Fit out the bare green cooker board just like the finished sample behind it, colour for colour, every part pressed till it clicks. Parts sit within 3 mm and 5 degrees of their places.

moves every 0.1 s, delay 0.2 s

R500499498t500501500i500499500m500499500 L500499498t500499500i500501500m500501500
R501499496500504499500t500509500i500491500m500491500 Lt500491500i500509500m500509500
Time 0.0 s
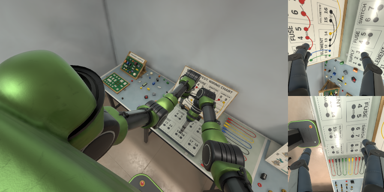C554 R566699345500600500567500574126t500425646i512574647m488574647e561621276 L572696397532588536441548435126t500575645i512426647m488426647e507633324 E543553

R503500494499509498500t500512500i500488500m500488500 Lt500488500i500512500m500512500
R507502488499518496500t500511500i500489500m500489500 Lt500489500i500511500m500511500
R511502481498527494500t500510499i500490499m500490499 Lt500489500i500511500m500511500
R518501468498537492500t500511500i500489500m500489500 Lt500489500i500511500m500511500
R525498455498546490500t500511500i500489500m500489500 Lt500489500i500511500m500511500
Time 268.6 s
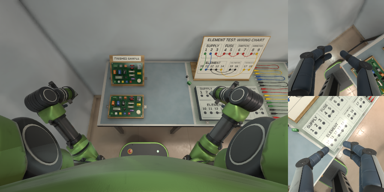C566 R597662319539591514567482427034t500474645i512525646m488525646e546654237 L396662316460591513564517575019t500519645i512482647m488482647e450654236 E500565

done
